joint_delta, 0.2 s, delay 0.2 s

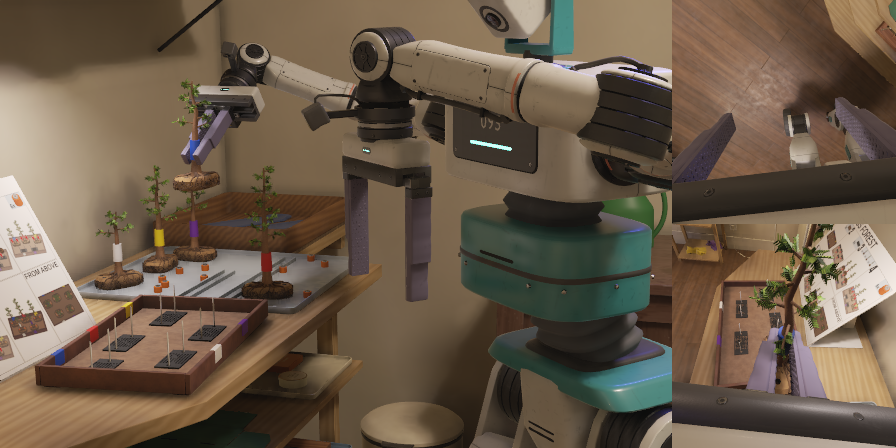R joints 119 108 -93 78 126 -87 -61, 377 -583 284, 66 49 -57, 60 -80 0, 14. L joints 106 42 -86 109 -74 99 -111, 408 165 232, 0 0 -100, 0 -100 0, 128. Torso joints 361. Base. Camera 1029 1283 559, -44 -88 -20, -89 45 -2

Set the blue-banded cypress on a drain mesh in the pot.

R469395429515556605498495 B500500500
